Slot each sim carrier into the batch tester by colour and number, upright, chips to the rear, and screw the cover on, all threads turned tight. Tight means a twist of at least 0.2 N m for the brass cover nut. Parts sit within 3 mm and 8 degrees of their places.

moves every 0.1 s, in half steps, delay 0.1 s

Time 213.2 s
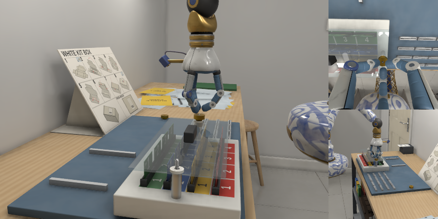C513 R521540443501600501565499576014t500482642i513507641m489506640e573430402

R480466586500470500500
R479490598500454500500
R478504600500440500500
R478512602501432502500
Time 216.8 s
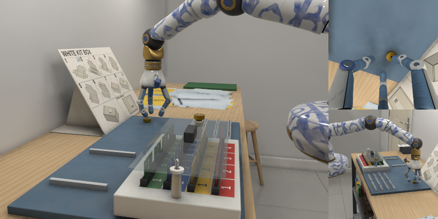C513 R489563522500600502405499530044t500470647i526515646m474515647e546473469

hold
hold
hold
hold
R495498494
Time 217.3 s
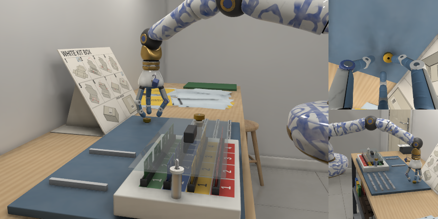C513 R488563521500600502405499530044t500470647i526515646m474515647e545473469

R488498490
R487500488
R487500488
R492500491
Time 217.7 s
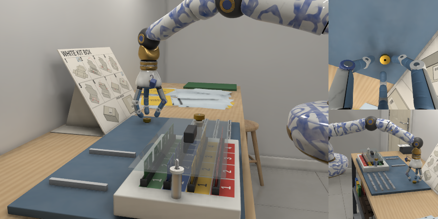C513 R486563519500600502405499530044t500470647i526515646m474515647e545474468

hold
hold
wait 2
R500510500t500505500i495497500m505497500
R500522500t500511500i491494500m510494500
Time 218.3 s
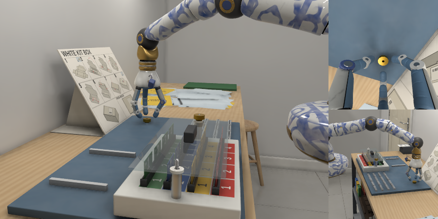C513 R485563518500600502404499530044t500470647i526515646m474515647e544474468

R500522500t500512500i490494500m510494500
R501514498t500503499i496498498m504498498
R501506498t500508497i489494495m511494495
Rt500511494i486492492m514492492
